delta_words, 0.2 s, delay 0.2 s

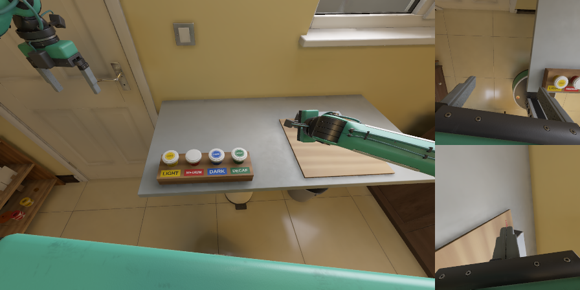R 317 472 517, -3 61 79, -3 -79 61, 0. L -417 270 452, 0 100 0, 100 0 -9, 110. Base. Camera 581, 0 76 65, 100 0 0

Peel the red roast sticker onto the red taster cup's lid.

R left 99 up 9 near 32 tipnear 7 L right 0
